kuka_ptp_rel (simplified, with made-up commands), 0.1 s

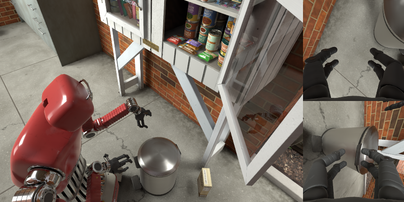R joints 47 14 -100 112 -33 -72 71, 347 143 366, 65 49 -58, 46 35 82, 38, tips 18 -27 146, 18 27 146, -18 27 146, -18 -27 146. L joints 13 7 30 126 11 -93 50, 448 467 402, 37 20 -91, -24 -92 -30, 81, tips 19 48 147, 18 -48 147, -18 -48 147, -18 48 146. Torso joints 78. Camera 524 -444 1522, -3 71 -71, 100 5 1

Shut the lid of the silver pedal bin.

R: PTP_REL {A1 -0.35, A2 0.35, A3 -0.52, A4 0.79, A5 -0.63, A6 -0.64, A7 0.03}
R: GRIP(38.0)
L: GRIP(81.4)
